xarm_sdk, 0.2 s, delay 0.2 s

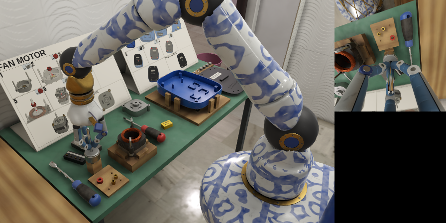R 551 108 112, 0 0 -100, 87 50 0, 3, tips 0 -9 146, 9 5 146, -8 5 146. Base. Camera 81 585 682, 35 -73 -58, -90 -44 1
arm.set_servo_cartesian([550.6, 107.7, 112.4, 180.0, -0.1, 120.0])
arm.set_gripper_position(19)
arm.move_thumb(0.0, -9.2, 146.2)
arm.move_index(8.7, 4.6, 146.5)
arm.move_middle(-8.4, 4.8, 146.5)
base.move(0.0, 0.0, 0.0)

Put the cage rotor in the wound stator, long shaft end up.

arm.set_servo_cartesian([551.0, 107.8, 134.2, 179.9, -0.1, 120.0])
arm.set_gripper_position(0)
arm.move_thumb(0.0, -2.8, 142.8)
arm.move_index(0.1, -0.8, 141.1)
arm.move_middle(-0.5, 0.0, 142.3)
base.move(-0.1, 0.0, 0.0)
